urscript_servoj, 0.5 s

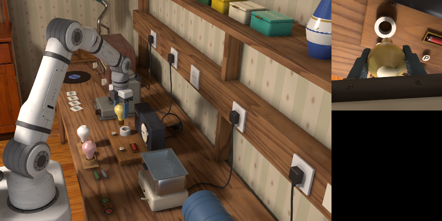R joints -44 29 99 1 52 21, 451 375 942, 0 1 -100, 37 -93 -1, 53. Torso joints 461. Camera 102 -1131 1730, 31 84 -45, 94 -33 3
servoj([-0.7609, 0.5024, 1.7330, 0.0099, 0.9003, 0.3742])
rq_move(132)
set_torso([0.461])

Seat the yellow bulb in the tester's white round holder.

servoj([-0.7519, 0.5475, 1.6653, 0.0071, 0.9222, 0.3855])
rq_move(146)
